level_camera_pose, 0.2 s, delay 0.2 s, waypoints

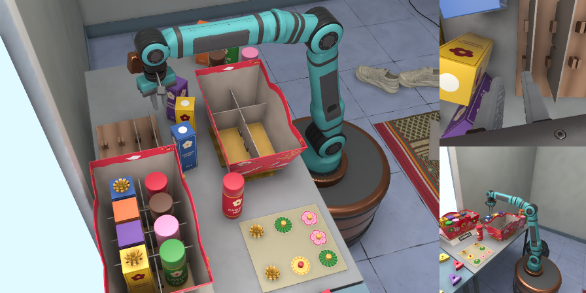R -184 995 998, 1 100 0, -87 1 -50, 21. Base. Camera 1188, 0 77 64, 100 -1 0
R454749499501600500413501450021 B500500500

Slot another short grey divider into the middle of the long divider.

R435762485500600500404500472021
